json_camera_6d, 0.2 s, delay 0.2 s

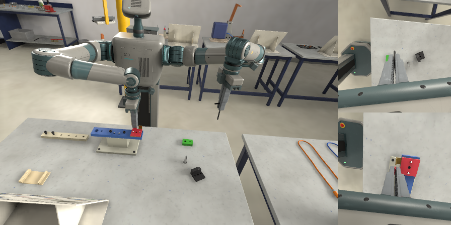R -173 61 921, -5 81 59, -4 59 -81, 4. L 233 -27 814, -6 81 59, 19 59 -79, 5. Base. Camera 724, 6 -80 -59
{"right": {"position": [-0.173, 0.061, 0.921], "rotation": [0.998, 0.069, -0.002, -0.042, 0.585, -0.810], "gripper": 0.004}, "left": {"position": [0.233, -0.027, 0.814], "rotation": [0.980, -0.061, 0.191, 0.190, 0.589, -0.786], "gripper": 0.005}, "base": [0.000, 0.000, 0.000]}

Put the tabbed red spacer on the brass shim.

{"right": {"position": [-0.173, 0.057, 0.917], "rotation": [0.997, 0.075, -0.008, -0.051, 0.586, -0.809], "gripper": 0.017}, "left": {"position": [0.233, -0.027, 0.814], "rotation": [0.980, -0.061, 0.192, 0.190, 0.589, -0.786], "gripper": 0.000}, "base": [0.000, 0.000, 0.000]}
